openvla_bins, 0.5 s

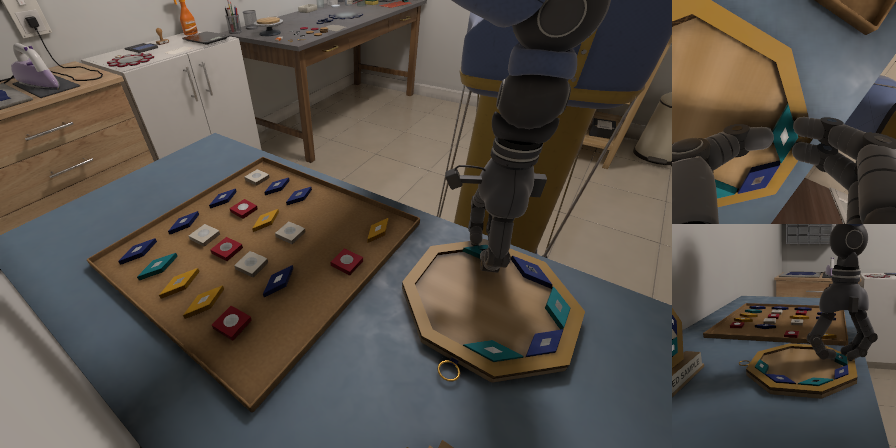R 252 46 610, 5 77 64, 22 -63 74, 20, tips 0 -23 159, 15 19 159, -15 20 160. Camera 461, -5 -76 -64

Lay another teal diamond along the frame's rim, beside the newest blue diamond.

128 128 128 128 128 128 43 128 122 130 128 132 129 128 134 129
